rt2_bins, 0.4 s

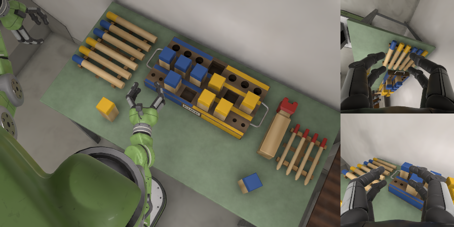R 426 -15 195, 87 44 -20, 47 -88 12, 53, tips 18 -35 147, 18 34 146, -18 34 146, -18 -34 147. L 414 424 229, 24 -28 -93, 93 33 14, 52, tips 19 34 146, 18 -34 146, -18 -34 146, -18 34 146. Base. Camera 110 -306 1199, 26 17 -95, 50 -87 -2

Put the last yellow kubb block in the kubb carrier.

0 114 142 125 99 156 160 148 128 128 128 128 128 128 128 128 128 128 128 128 128 128 128 128 128 128 150 128 128 128 128 128 128 128 128 128 128 128 128 128 128 128
